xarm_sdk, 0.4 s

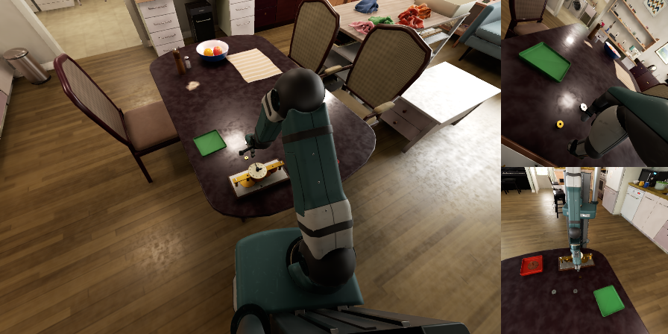R 592 121 100, -1 -1 -100, 98 21 -1, 24, tips 15 18 125, 15 72 125, 6 43 74. Base. Camera 10 168 863, 54 -4 -84, -8 -100 0
arm.set_servo_cartesian([591.6, 121.4, 100.5, -179.6, 0.4, 101.9])
arm.set_gripper_position(216)
arm.move_thumb(14.7, 18.3, 124.5)
arm.move_index(15.1, 72.1, 125.4)
arm.move_middle(5.9, 43.1, 74.1)
base.move(0.0, 0.0, 0.0)

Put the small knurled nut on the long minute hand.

arm.set_servo_cartesian([621.9, 128.2, 44.4, -180.2, 0.1, 101.4])
arm.set_gripper_position(137)
arm.move_thumb(14.9, 26.0, 123.4)
arm.move_index(15.4, 66.2, 124.3)
arm.move_middle(5.8, 43.3, 74.1)
